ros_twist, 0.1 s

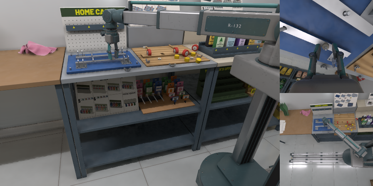R 619 -574 852, 0 0 -100, -85 -52 0, 36. Base. Camera 744 518 1202, -23 -84 -49, -97 25 1

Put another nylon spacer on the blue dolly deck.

twist: {linear: {x: -0.205, y: 0.002, z: 0.114}, angular: {x: 0.00, y: 0.00, z: -0.22}}
gripper: {position: 0.041}
cmd_vel: {linear: {x: 0.000, y: 0.000}, angular: {z: 0.00}}
